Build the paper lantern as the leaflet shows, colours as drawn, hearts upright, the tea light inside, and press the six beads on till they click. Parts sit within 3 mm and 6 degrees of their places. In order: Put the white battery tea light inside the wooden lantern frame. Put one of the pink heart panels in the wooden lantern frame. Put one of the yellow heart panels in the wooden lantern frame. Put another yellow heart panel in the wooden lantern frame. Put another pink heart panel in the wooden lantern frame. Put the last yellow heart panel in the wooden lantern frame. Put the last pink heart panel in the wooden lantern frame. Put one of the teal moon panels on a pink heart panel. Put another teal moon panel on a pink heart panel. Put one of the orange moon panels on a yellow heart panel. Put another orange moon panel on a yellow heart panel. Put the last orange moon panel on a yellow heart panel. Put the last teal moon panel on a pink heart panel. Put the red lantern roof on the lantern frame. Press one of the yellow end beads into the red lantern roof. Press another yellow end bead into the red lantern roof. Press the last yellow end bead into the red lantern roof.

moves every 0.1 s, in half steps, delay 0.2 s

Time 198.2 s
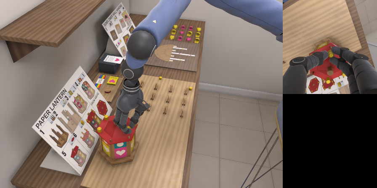C540 R490683414494600494428492431004t500485676i515513678m485510678e555569506

hold
hold
hold
hold
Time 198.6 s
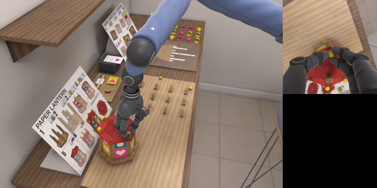C540 R490686414494600494428492431004t500485676i515513678m485510678e554571506

R500502498502500500500
R500508498504502502500
R502510498
R502510498502500500500
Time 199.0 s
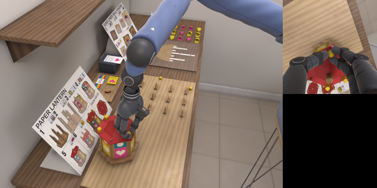C540 R490687414494600496427492432004t500485676i515513678m485510678e554572505

R502510498
R502512498
R502510498
R502508498
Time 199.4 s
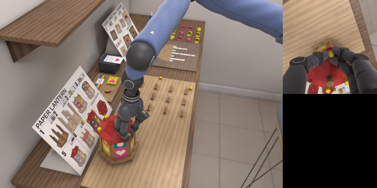C540 R490690414494600496427493432004t500485676i515513678m485510678e553573504

hold
hold
R500502498
R500498498
hold
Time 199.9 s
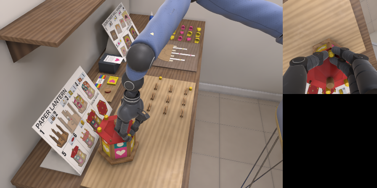C540 R490690414494600496427493432004t500485676i515513678m485510678e553574504

hold
Rt500503499i500497499m500499500
Rt500501500i500500501m500501500
Rt500498500i500502500m500502500
Rt500497500i500503500m500503500
Rt500496500i500504500m500504500
Rt500493500i500507500m500510500
Rt500492501i500507500
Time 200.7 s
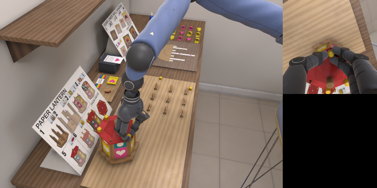C540 R490690414494600496427493432008t500483676i515516678m485512678e553574504

Rt500491501i500504500
Rt500493501
Rt500494501
R502488496
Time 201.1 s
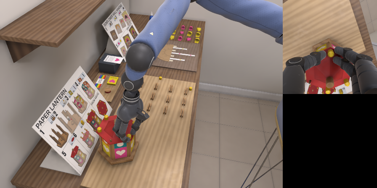C540 R490690414494600496427493432022t500477676i515522678m485521678e553574504

R502466498e506480498
R506446504500498500500t500502500e512468505
R515436513500494500500t500504500e519462517
R532452536502486500500t500504500e528468540
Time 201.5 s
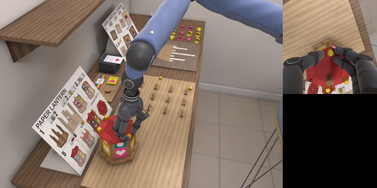C540 R490686414494600496427493432027t500472677i515522678m485521678e555569505

R550482569502478500500t500503500e538484570
R565510590502470498500e545500589
R572524598502468498500e550506597
R574530598502466498500e554510595
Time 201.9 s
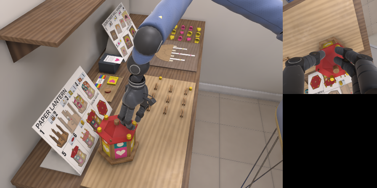C540 R498679426494600497437493423023t500477677i515522678m485522678e563564519

R574530598502466496500e560510597
R574530598502466496500e561514591
R574530598502466498500e567514590
R576532600502466498500e571518588
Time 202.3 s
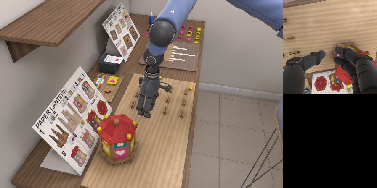C540 R514685448496600496458494409022t500477677i515522678m485522678e576566540

R574528600500468498500e577518586
R574528598500468498500e581518581
R574530598502466498500e583518575
R572530596502466498500e586524573
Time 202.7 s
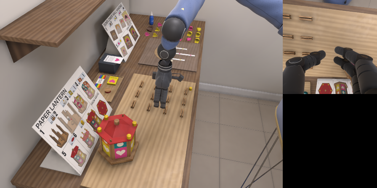C540 R530693470497600495482495402022t500477677i515522678m485522678e593569559

R572528598502468498500e592528573
R574528598500468498500e598528568
R574530600500466498500e602530564
R574530600502466498500e604532560
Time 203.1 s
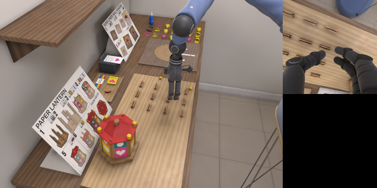C540 R545700492499600495508495400022t500477677i515522678m485522678e613574575

R572528598502466498500e605534554
R572528596500466498500e611538550
R574530598500468498500e615540545
R570530594502468500500e610540538
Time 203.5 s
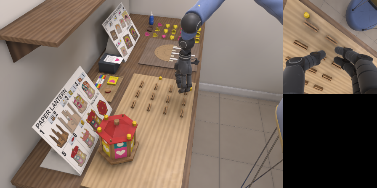C540 R561707515501600494533494406022t500477677i515522678m485522678e637581588

R563530584502470500500e602554532
R548532563502478498500e576560524
R526536535e535542512
R509528510502496500500
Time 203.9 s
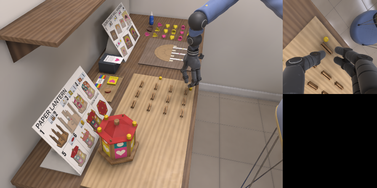C540 R575714535503600494553493416022t500477677i515522678m485522678e659592595

R500510498
hold
hold
hold
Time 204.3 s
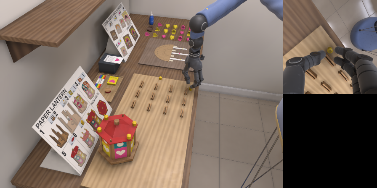C540 R577719538503600495556494418022t500477677i515522678m485522678e660594595

hold
R500512500
R500528500
R502534498e496524502
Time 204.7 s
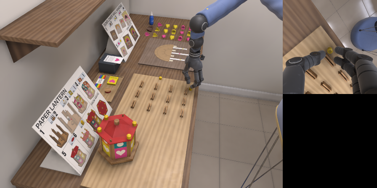C540 R577719538503600495556494418022t500477677i515522678m485522678e659595595

R502528498e500534502
R500516498
hold
hold
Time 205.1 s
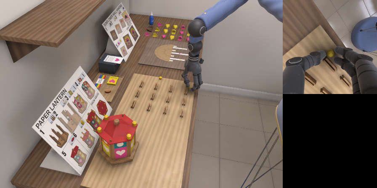C540 R577726538504600495556494417021t500478676i515522678m485522678e658599596

Rt500498501
Rt500504501i500495500m500496500
hold
Ri500495500m500496500
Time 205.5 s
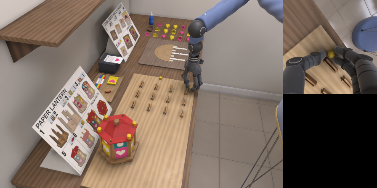C540 R577726538503600496556495417020t500479676i515521678m485521678e658599596

R504502496t500505500i500495500m500495500
Rt500506500i500495500
Ri500495500m500495500
Rt500505500i500494500m500495500
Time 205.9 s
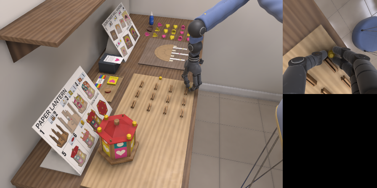C540 R577726538503600496556495417010t500483677i515515678m485516678e658599596

Rt500502499i500498499m500499500
Rt500505498i500497498m500498499
Rt500508496i500495497m500497498
Rt500509496i500494497m500495497
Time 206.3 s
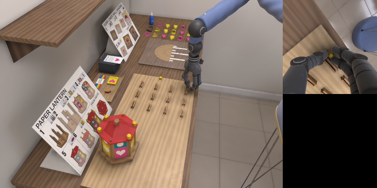C540 R577726538503600496556495417007t500484677i515513678m485514678e658599596

Rt500508497m500495498
hold
hold
R504478498
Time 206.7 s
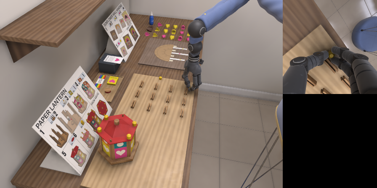C540 R577726538503600495556494418005t500486676i515513678m485513677e658599596

R502452496
R498426492
R487412485500498498500
R460420460500492498500e447456485
